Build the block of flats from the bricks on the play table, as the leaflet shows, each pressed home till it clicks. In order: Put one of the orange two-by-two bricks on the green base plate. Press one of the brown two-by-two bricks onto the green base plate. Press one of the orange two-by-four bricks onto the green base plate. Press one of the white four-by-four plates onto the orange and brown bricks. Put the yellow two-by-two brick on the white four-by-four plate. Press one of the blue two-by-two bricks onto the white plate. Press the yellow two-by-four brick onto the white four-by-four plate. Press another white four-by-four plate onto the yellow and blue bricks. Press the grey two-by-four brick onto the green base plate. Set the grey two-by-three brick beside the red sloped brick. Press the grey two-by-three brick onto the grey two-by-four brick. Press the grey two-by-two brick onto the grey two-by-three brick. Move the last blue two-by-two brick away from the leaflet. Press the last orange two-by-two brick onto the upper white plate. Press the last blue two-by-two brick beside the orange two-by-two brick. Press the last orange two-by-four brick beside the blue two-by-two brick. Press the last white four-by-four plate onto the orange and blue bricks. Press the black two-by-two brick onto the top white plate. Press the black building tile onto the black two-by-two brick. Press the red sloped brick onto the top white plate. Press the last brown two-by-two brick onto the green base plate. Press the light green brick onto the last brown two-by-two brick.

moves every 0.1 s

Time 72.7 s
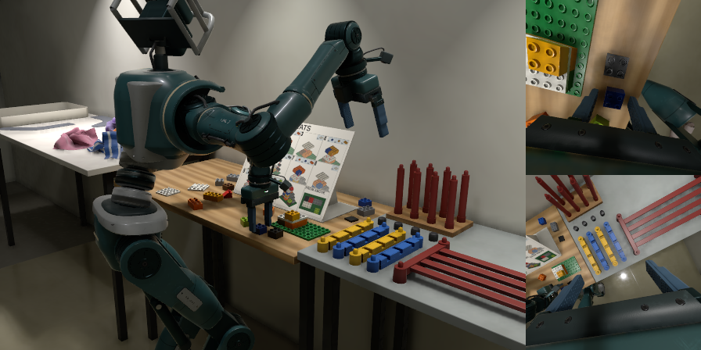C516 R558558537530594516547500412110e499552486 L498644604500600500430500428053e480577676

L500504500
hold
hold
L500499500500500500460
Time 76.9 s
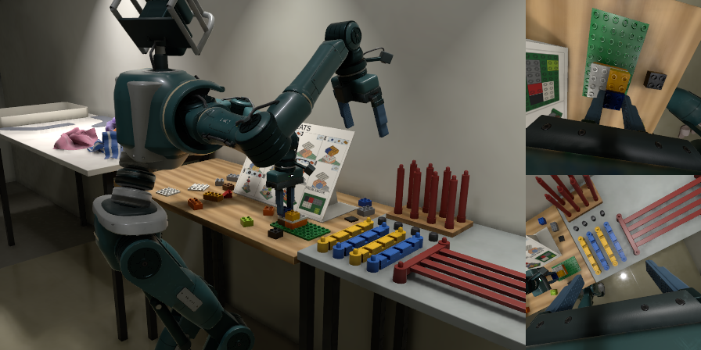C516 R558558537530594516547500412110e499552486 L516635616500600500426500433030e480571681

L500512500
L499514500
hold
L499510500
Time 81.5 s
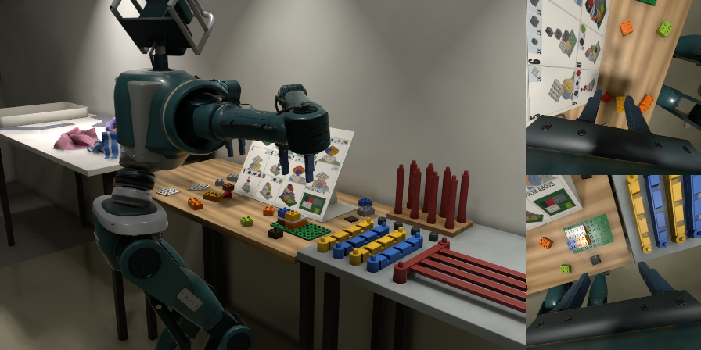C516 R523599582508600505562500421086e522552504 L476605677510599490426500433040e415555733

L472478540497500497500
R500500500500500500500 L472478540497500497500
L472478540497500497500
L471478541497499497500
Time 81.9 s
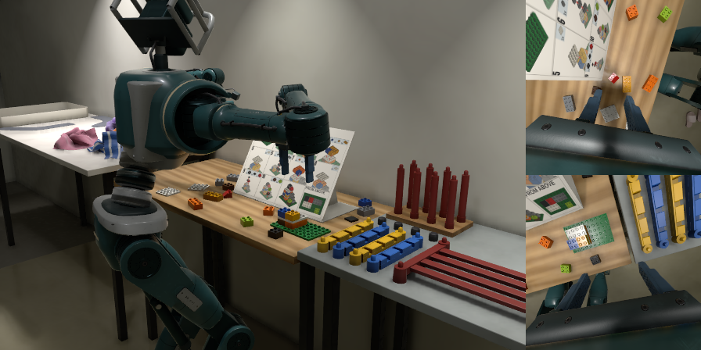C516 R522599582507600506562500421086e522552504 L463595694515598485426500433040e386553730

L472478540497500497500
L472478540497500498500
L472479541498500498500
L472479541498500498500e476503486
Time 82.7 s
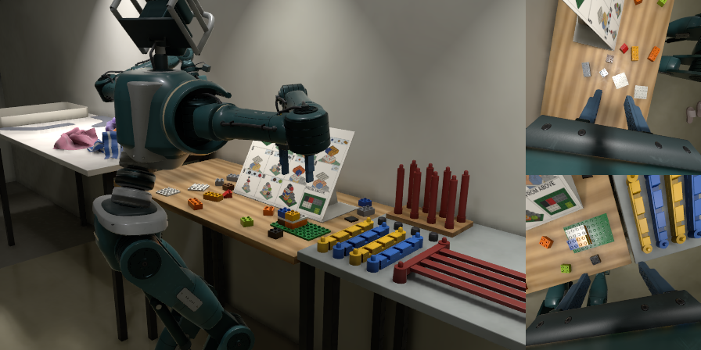C516 R522599582507600506562500421086e522552504 L438576729522595476426500433040e362554717

L474481538499500499500
L479485531
L486489522500500500500
L493494512
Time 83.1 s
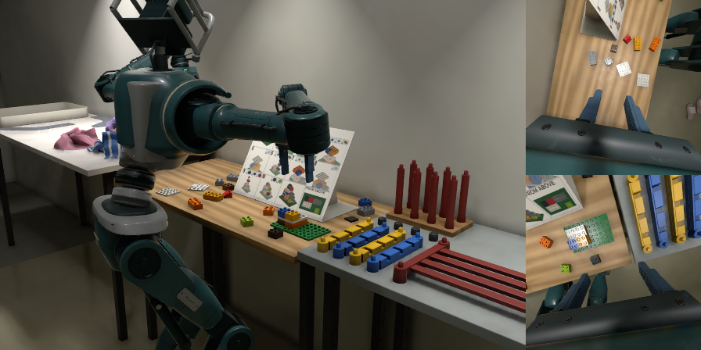C516 R522599582507600505562500421086e522552504 L428569742523594474426500433040e362554718

hold
hold
hold
hold
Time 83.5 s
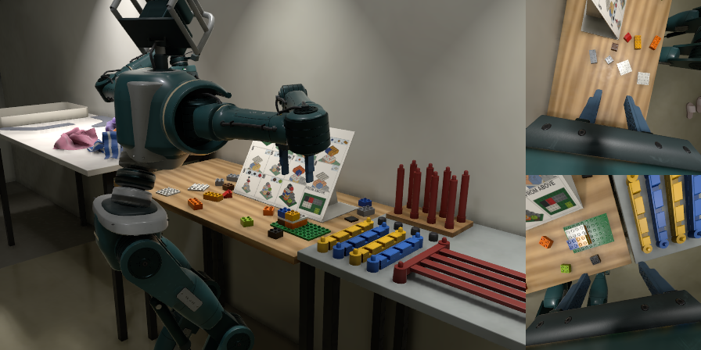C516 R522599582507600505562500421086e522552504 L428569743523594475426500433040e362554718

hold
B500503502
B500508507
B501514512
B502520517
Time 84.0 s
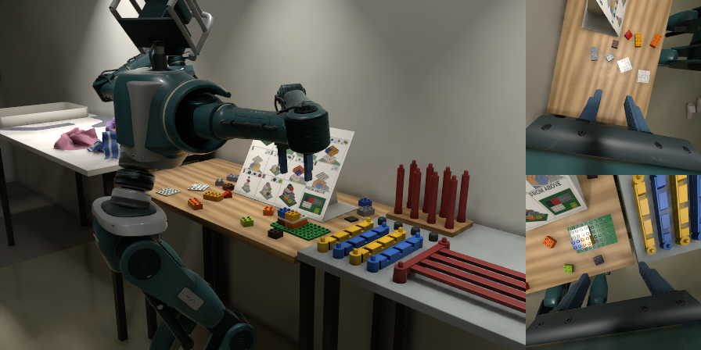C516 R521599586507600506563500423086e522552509 L424569745523594475427500431040e359554720

B502525520
B502529524
B502532527
B502534529
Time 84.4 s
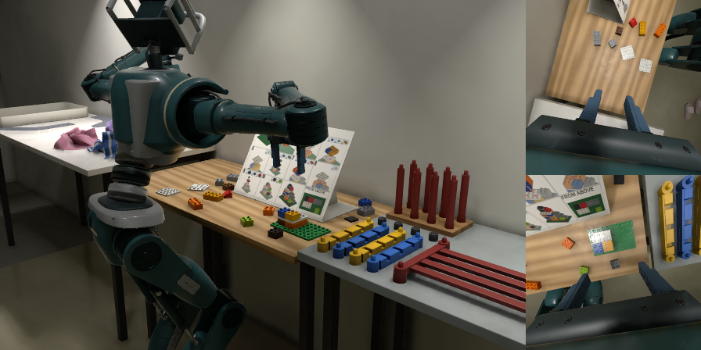C516 R517599604507600506569500427086e523552527 L409569756525594477432500426040e346554726

L500500501 B502536530
B502536529
B502535529
B502533528
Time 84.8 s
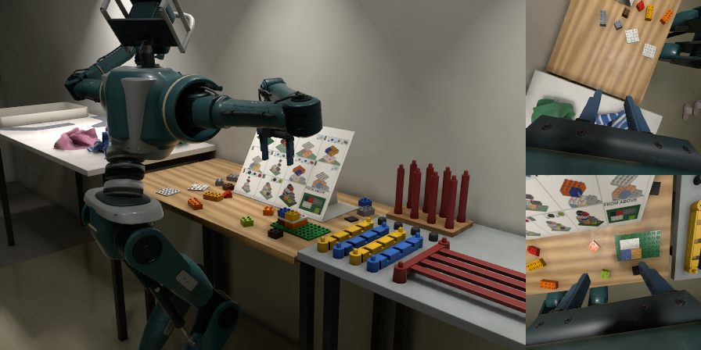C516 R510599626506600507575500434086e522552550 L388569768527594479439500421040e328554732

B502531526
B502527522
B501523518
B501517514
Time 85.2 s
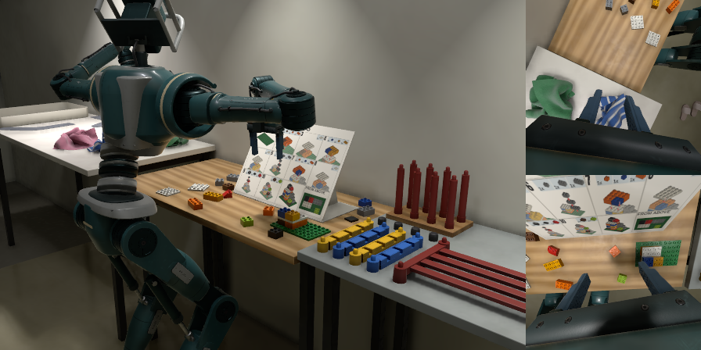C516 R502599643506600507579500439086e521552567 L371569776529594481445500417040e314554736

B501511510
B500505505
hold
hold
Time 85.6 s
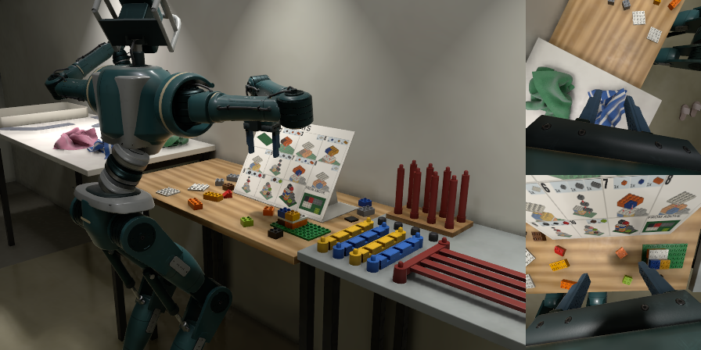C516 R500599647505600507580500440086e520552572 L367569778529594482446500416040e310554737

hold
hold
hold
R492506505
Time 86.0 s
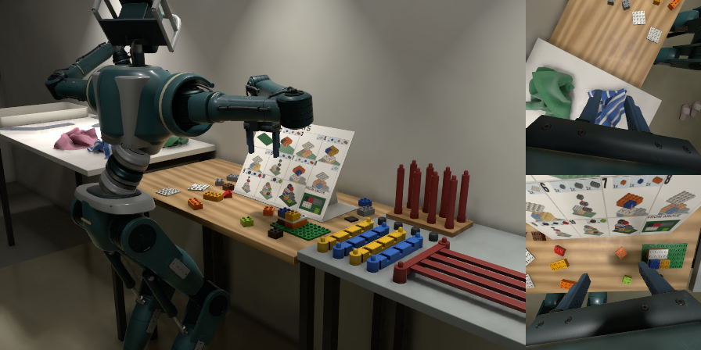C516 R500599647505600507580500440086e520552572 L367569777529594482446500416040e310554736

R483514511
R474520518
R468524522499499501500
R465525524498498502500
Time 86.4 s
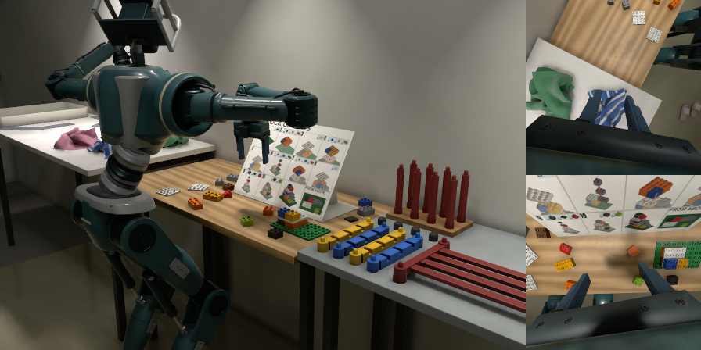C516 R490607654505600506581500441086e525554585 L367569777529594482446500416040e310554737

R464525525498498502500
R464523526498498502500e503512561
R465522527498498502500
R465523527498498502500
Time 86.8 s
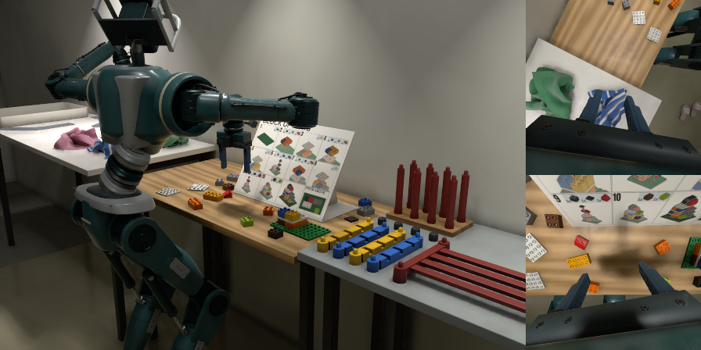C516 R475617665502600503582500443086e527560611 L367569777529594482446500416040e310554737

R465524525498498502500
R466526524498498501500
R468525522
R473522518500499501500
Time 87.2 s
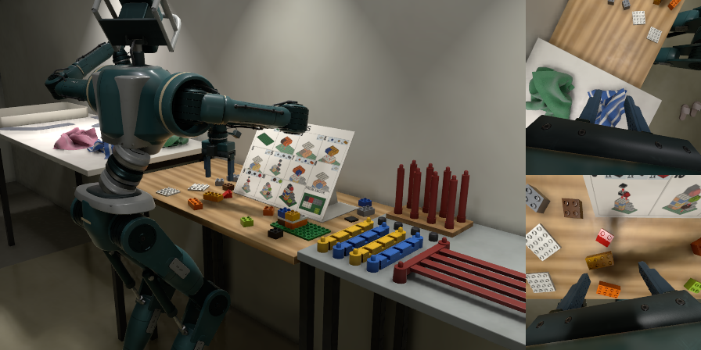C516 R460628676501600499584499445086e521569632 L367569778529594482446500416040e310554736

R479518514
R489514508
R496510503
hold
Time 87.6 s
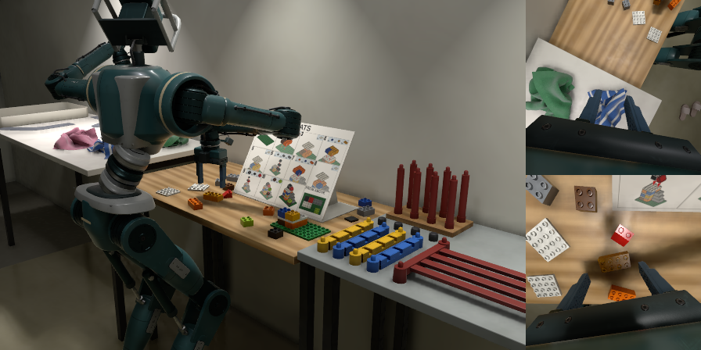C516 R455634680500600500584500446086e517574638 L367569778529594482446500416040e310554736

hold
R500500500
hold
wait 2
R503510501500501500500
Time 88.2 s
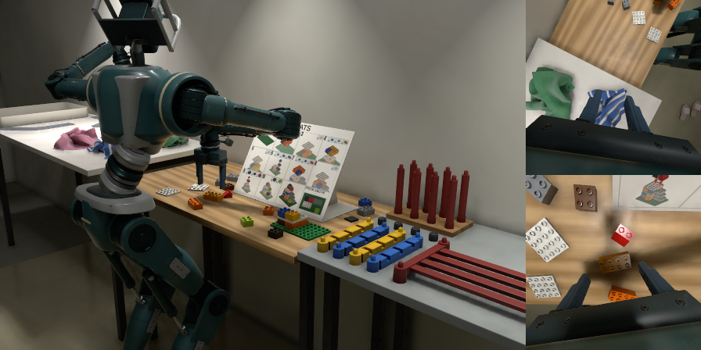C516 R455635680500600500584500446086e517574638 L367569777529594482446500416040e310554736

R505520501
R504523501500501500500
R502519500
R500513500
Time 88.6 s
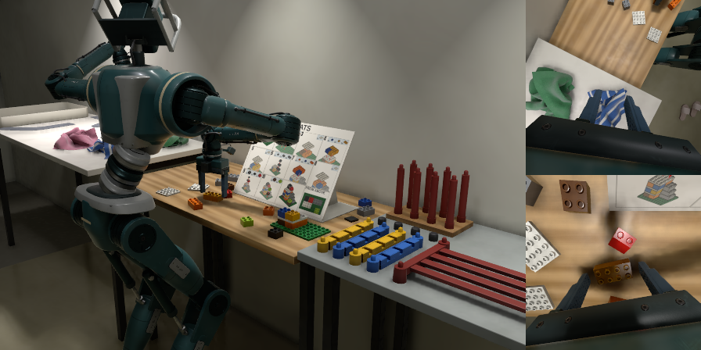C516 R456642680500600500583500444086e517578637 L367569777529594482446500416040e310554736

R500508500
hold
R500501500
R500500500500500500460
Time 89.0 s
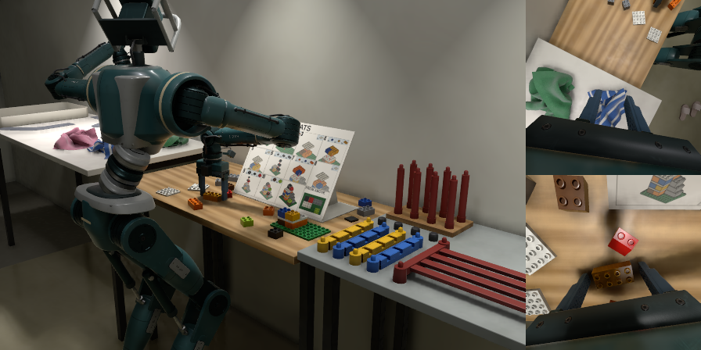C516 R456645680500600500583500445086e516579637 L367569777529594482446500416040e310554736

R500500500500500500460
R500500500500500500460
R500500500500500500460
R500500500500500500460
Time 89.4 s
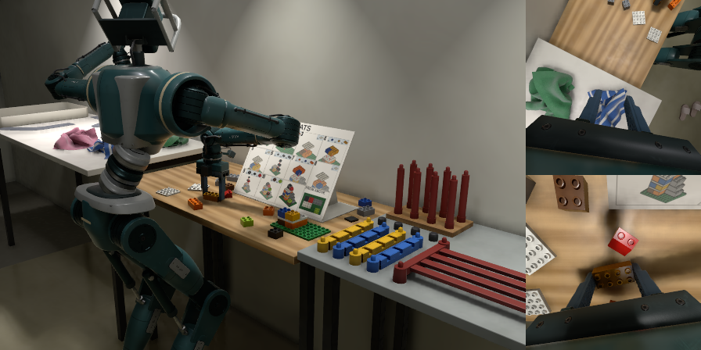C516 R456645680500600500583500445063e516579637 L367569777529594482446500416040e310554736

R500500500500500500490
R500498500500500500490
R500490500500500500490
R501482499
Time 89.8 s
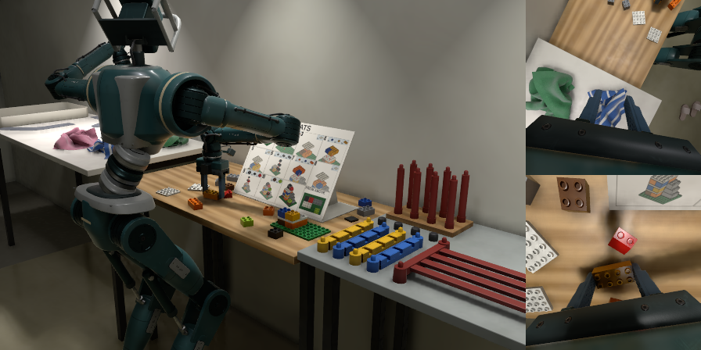C516 R456642680500600500583500444062e517578637 L367569777529594482446500416040e310554736

R507481495
R515484488500501500500
R526486480500503500500
R534486472500504500500
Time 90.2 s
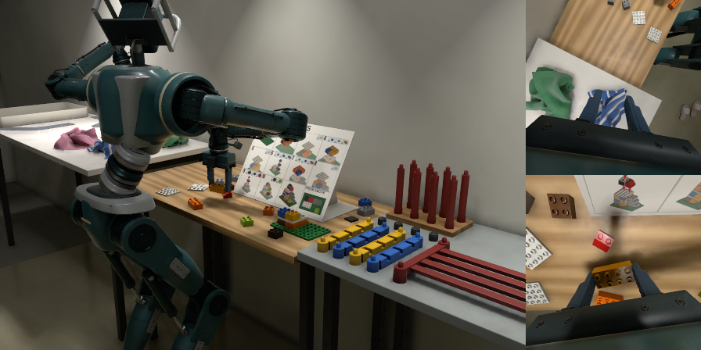C516 R464636673500600500582500442062e521573629 L367569778529594482446500416040e310554736

R539486468500505500500
R540486467499506500500
R540487468499508500500
R539489468500508499500
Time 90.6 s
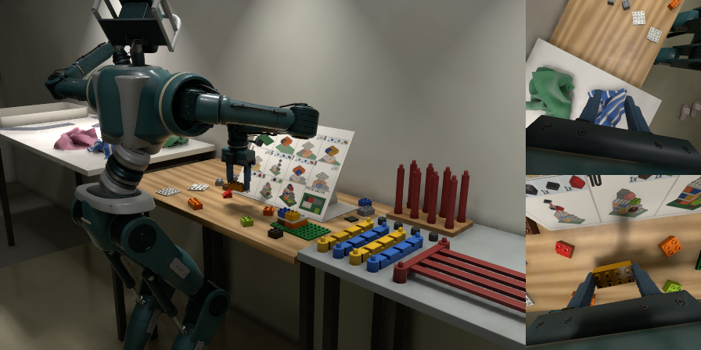C516 R481630659500600500575501434062e527565603 L367569778529594482446500416040e310554736

R539491467500507499500
R540492466499507500500
R541493465499506500500
R540495466500505499500
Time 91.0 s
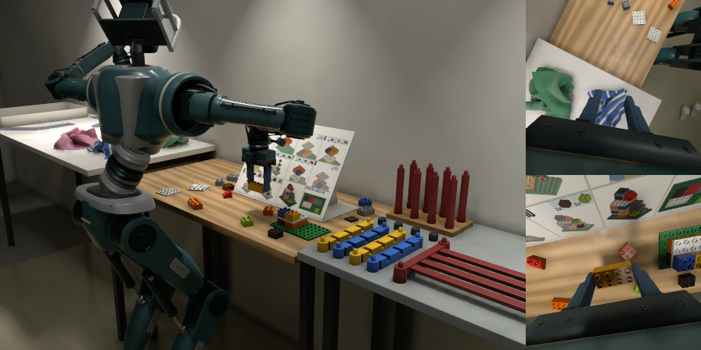C516 R498626644500600500569500428062e522560577 L367569777529594482446500416040e310554736

R540497465
R540498465
R540499466
R539501466
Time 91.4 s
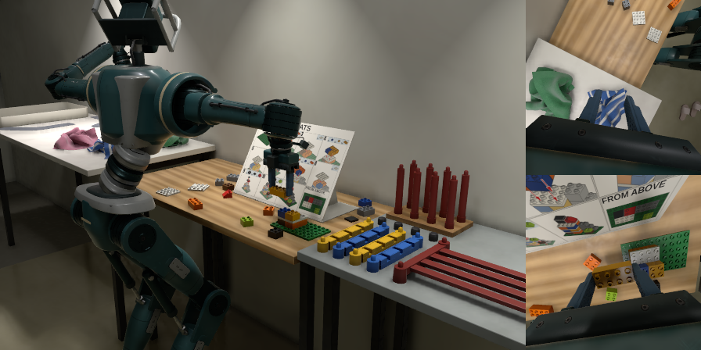C516 R515626630500600501568500427062e511556557 L367569777529594482446500416040e310554736

R535505469
R528508475
R519511484
R510513491
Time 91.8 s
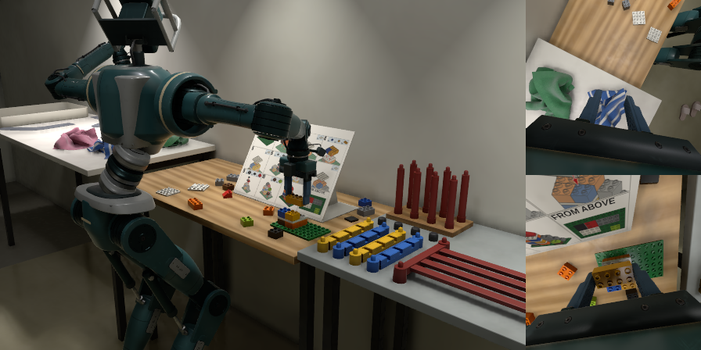C516 R526629620500600500568500427062e505555550 L367569777529594482446500416040e310554736

R504511497
R501507500
R500504501
R499503500
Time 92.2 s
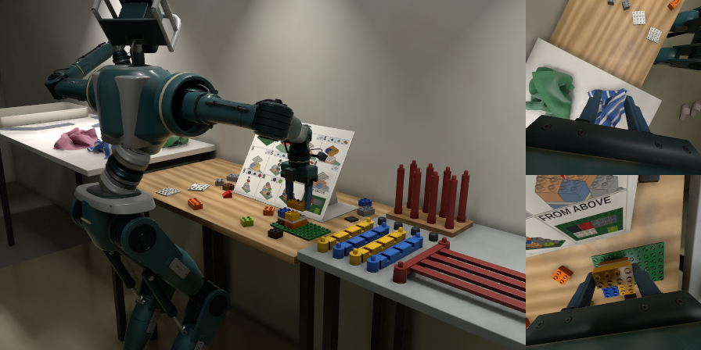C516 R526632620500600500568500427062e505555551 L367569777529594482446500416040e310554736

hold
R500500500
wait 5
R497505497500502500500
R495510494
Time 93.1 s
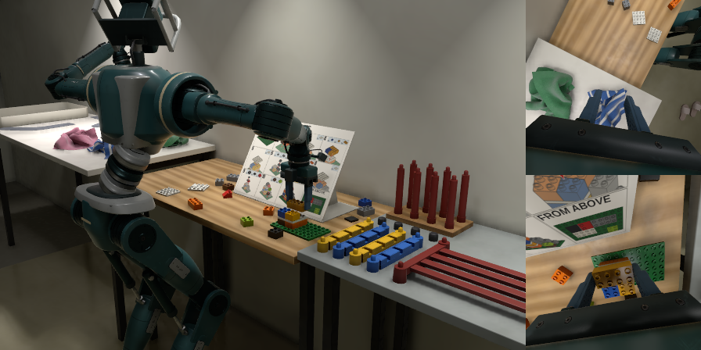C516 R526633620501600500568500426062e505555551 L367569777529594482446500416040e310554736

R496509495
R498506498
R499503499
R500501499500501500500
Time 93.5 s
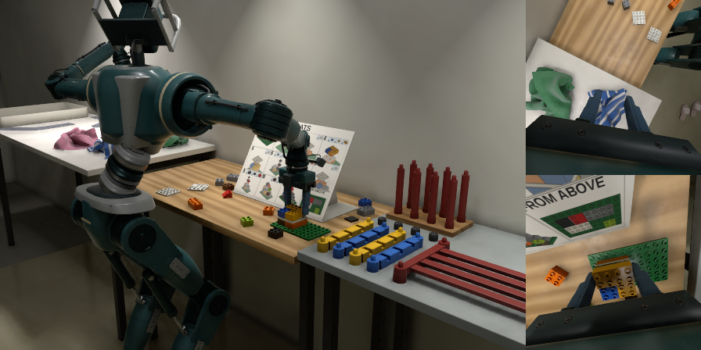C516 R525636618500600500567500425062e505555550 L367569778529594482446500416040e310554736

R501501500
hold
R500501501
R499502501
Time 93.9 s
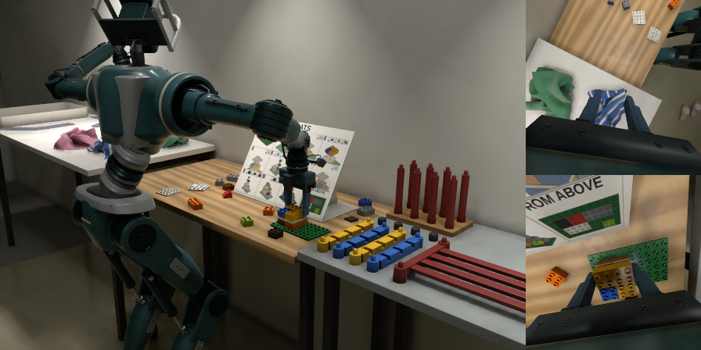C516 R525636618500600500566500425062e505555550 L367569777529594482446500416040e310554736

R499507500
R500512500
R500514499
hold
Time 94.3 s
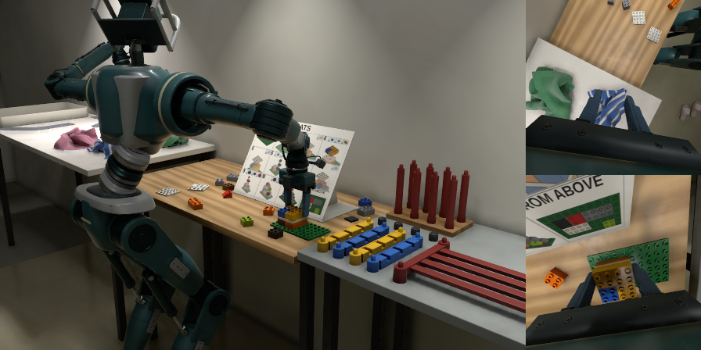C516 R525637618501600500566500425062e505555551 L366569778529594482446500416040e310554736

R500506500
R500501500
R500500500
hold
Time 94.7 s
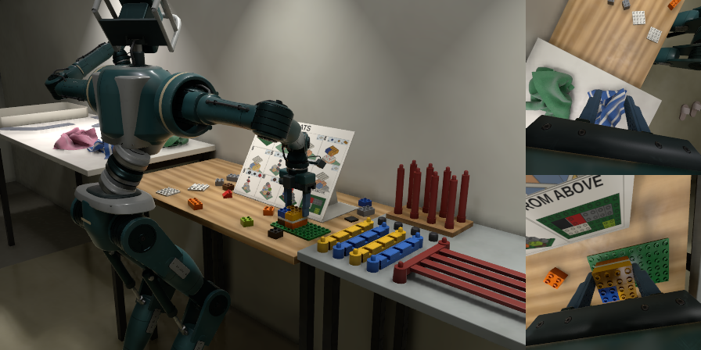C516 R525637618501600500566500425062e505555551 L367569777529594482446500416040e310554736

hold
hold
R499500500500500501510
hold
hold
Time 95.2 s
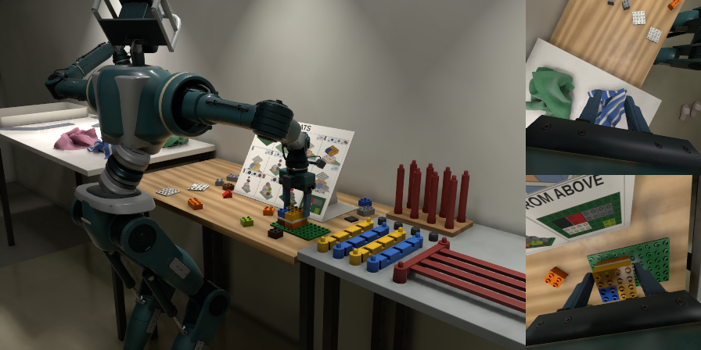C516 R525637618500600500566500425072e505555551 L367569778529594482446500416040e310554737

hold
R500494500
R500483500
R496477506
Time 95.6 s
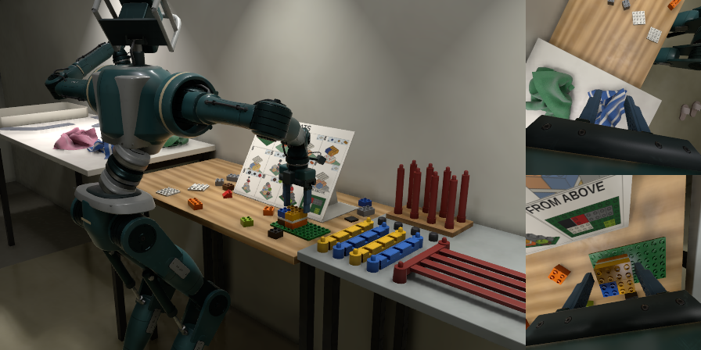C516 R525634618500600500566500425072e504555550 L367569777529594482446500416040e310554736

R487478516500502500500
R478483526500505500513
R471488534500507500500
R467492539500509500500e527505532
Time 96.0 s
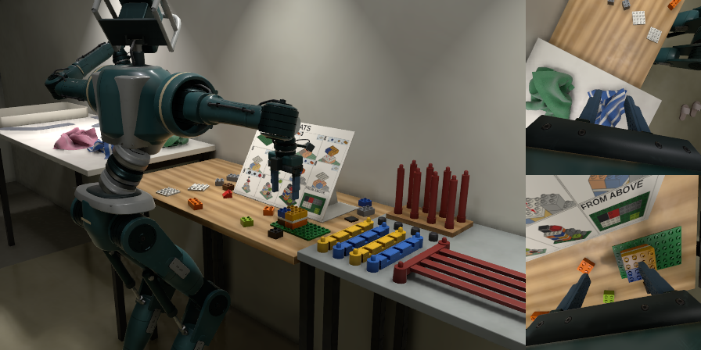C516 R515626630500600500560500420085e509556555 L367569777529594482446500416040e310554736

R465495541500510500500e529504541
R465496540500511500500e528503546
R464498540500512501500
R465499540500513501500
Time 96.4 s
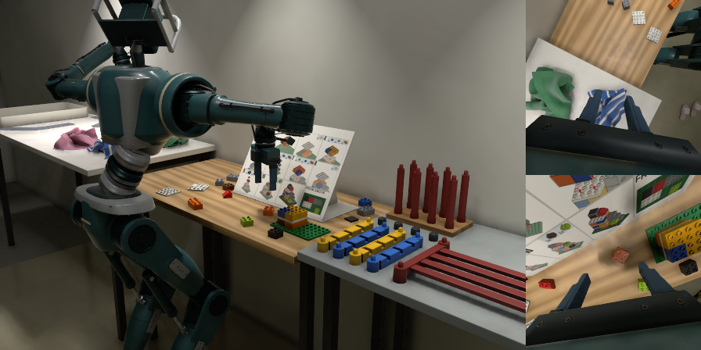C516 R500624648500600500546500411085e521558574 L367569777529594482446500416040e310554737

R465499540500514500500
R464500540500515500500
R464500540500516500500
R464501539500516500500
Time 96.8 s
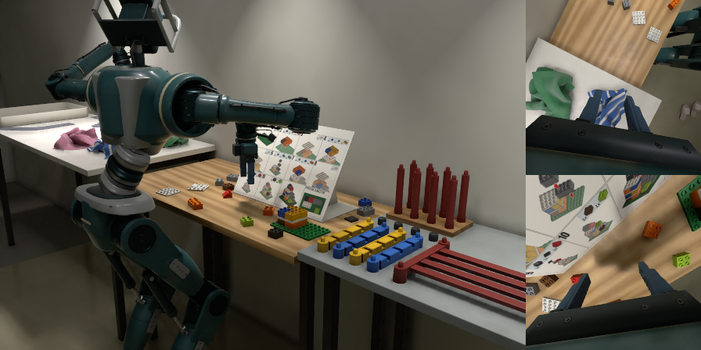C516 R484624665501600499525499403085e527561601 L367569777529594482446500416040e310554737

R463501539501516501500
R463502539501516501500
R463503538500515500500e486508558
R462505537500514500500e482507555
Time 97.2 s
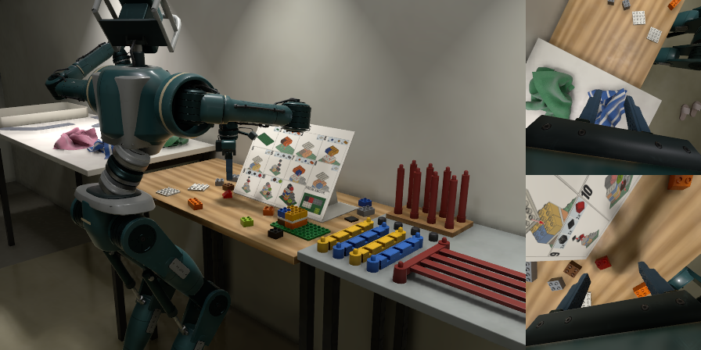C516 R469625682500600499503499400085e523566627 L367569778529594482446500416040e310554737

R462506537501513500500
R463508537501512500500
R463509537501511500500
R462510536501510500500
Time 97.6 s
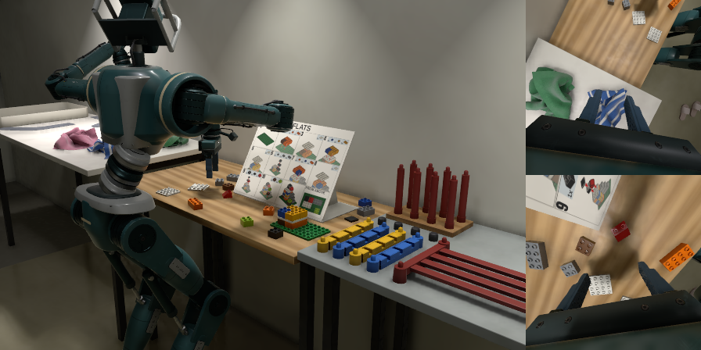C516 R452629698500600500485500401085e512570649 L367569777529594482446500416040e310554737

R463511536501509500500
R467511532500507500500
R473510527500505500500
R482509518501503500500
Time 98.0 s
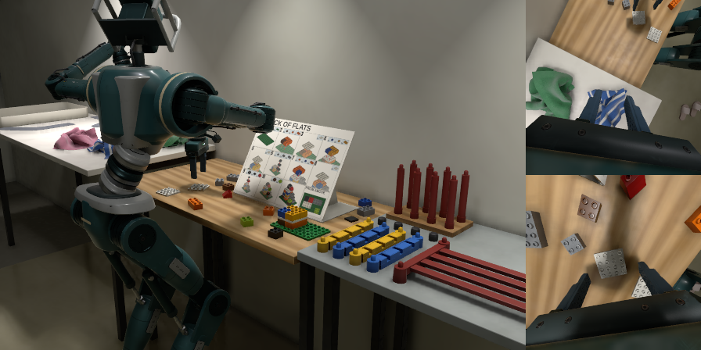C516 R439633711500600499475499403085e498573663 L367569778529594482446500416040e310554737

R491510509
R497508503
R500504501
hold
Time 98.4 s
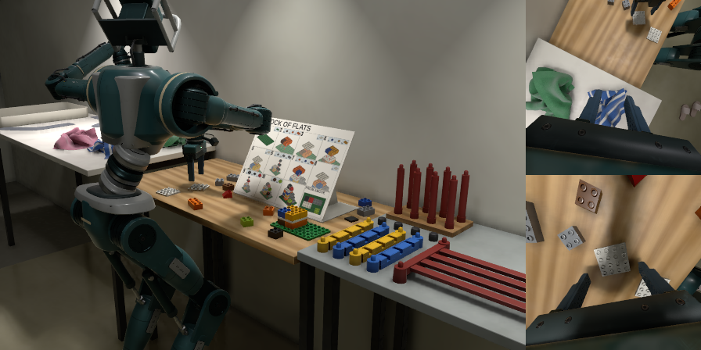C516 R438636712500600500475500403085e495575665 L367569777529594482446500416040e310554737

hold
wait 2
R504509498
R507518497
R506522497500501501500
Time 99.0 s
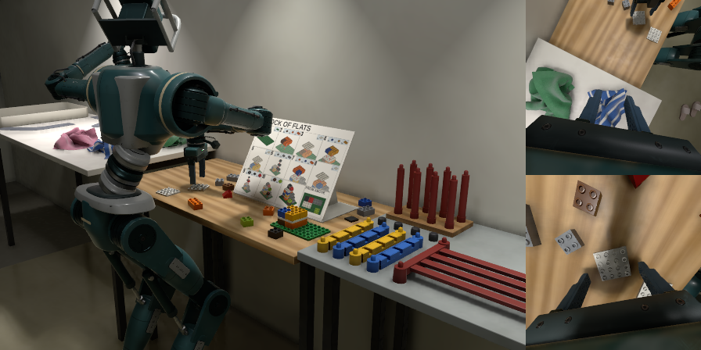C516 R439640711500600500475500403085e496577663 L367569777529594482446500416040e310554737

R502519499
R500514500500500500500
R499508500
R500503500
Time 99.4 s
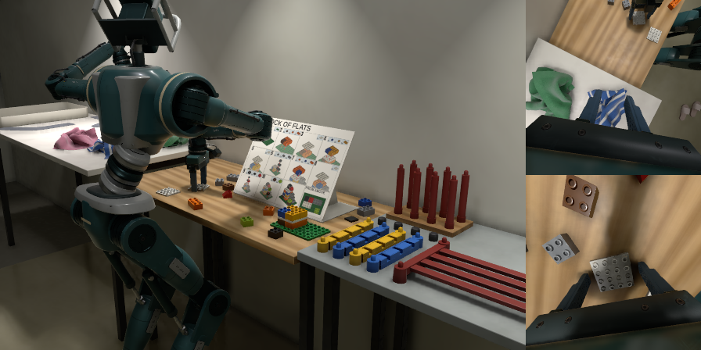C516 R440646711500600500474500403085e496580662 L367569778529594482446500416040e310554737

hold
R500500500500500500460
R500500500500500500460
R500500500500500500460
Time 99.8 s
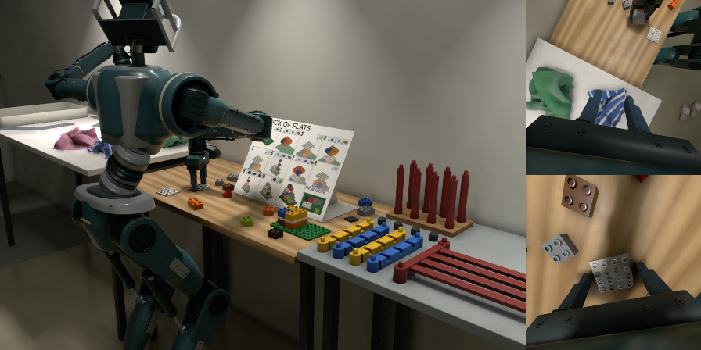C516 R440646711500600500474500403076e496580662 L367569777529594482446500416040e310554737

R500500500500500500460
R500500500500500500460
R500500500500500500490
R500498500500500500490
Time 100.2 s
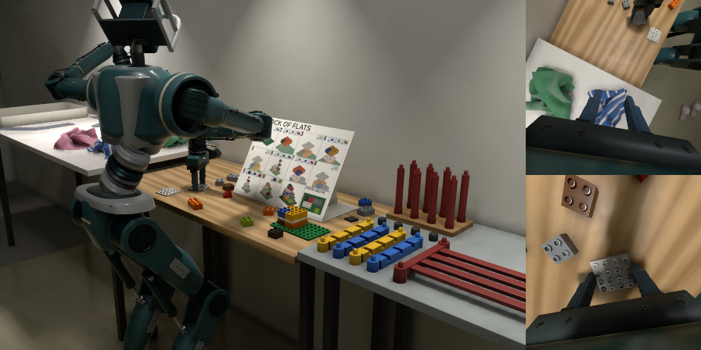C516 R440646711500600500474500403063e496580662 L367569777529594482446500416040e310554737

R500489500500500500490
R501480499
R506478493
R512480484
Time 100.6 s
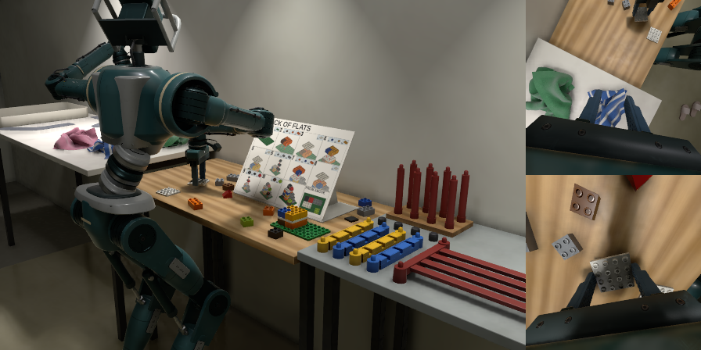C516 R441640710500600500475500403063e498577662 L367569778529594482446500416040e310554737

R522482472500502500500
R529483462499504500500
R532485458499506500500
R533486457499507500500
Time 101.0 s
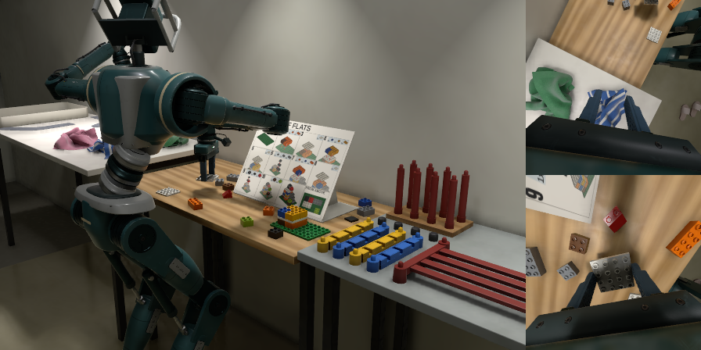C516 R452632695500600500470500405063e511572649 L367569777529594482446500416040e310554737

R534488457499507500500
R535489457499508500500
R536491457499509500500
R536492458499510500500
